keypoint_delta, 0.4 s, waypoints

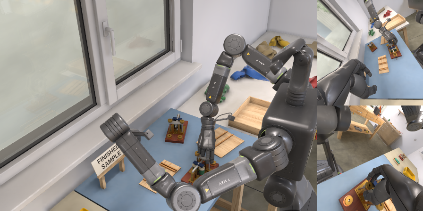R 194 1068 1199, -1 100 0, -15 0 -99, 31, tips 15 23 124, 24 70 125, 6 70 126, -10 40 66, -21 39 60. L -115 824 953, 0 100 1, -25 1 -97, 17, tips 15 -24 124, 15 -69 126, 7 -43 74, -10 -40 66, -21 -40 59. Base. Camera 1167, -2 54 84, 100 4 0

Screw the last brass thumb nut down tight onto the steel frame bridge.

R501500501466501484539500511t500501500i500499500m500498500r500500500l500500500 L500500501499499496501499505t500500500i500500500m500500499r500500500l500500500 B500500500
